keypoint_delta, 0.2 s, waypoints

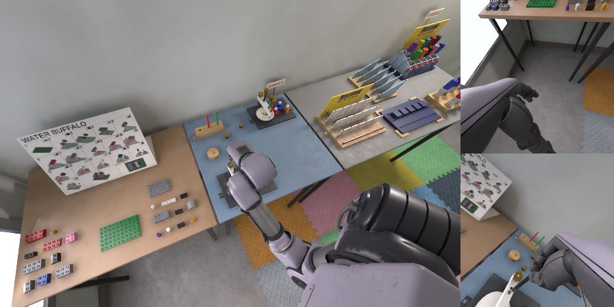R 14 617 321, -3 99 15, -38 -15 91, 1, tips 15 38 124, 21 53 126, 5 55 125, -12 41 60, -27 39 55. L -107 804 -346, 54 84 2, 78 -49 -38, 96, tips 15 12 123, 26 -105 124, 5 -106 125, -16 -106 122, -40 -102 103. Base. Head -53 60. Camera 856, 0 87 50, 100 0 0

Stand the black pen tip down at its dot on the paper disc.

R512513525484499478488503471t500505498i500496499m500498499r500500500l500500500 L500500500500500499500499500 B500501500 E501500
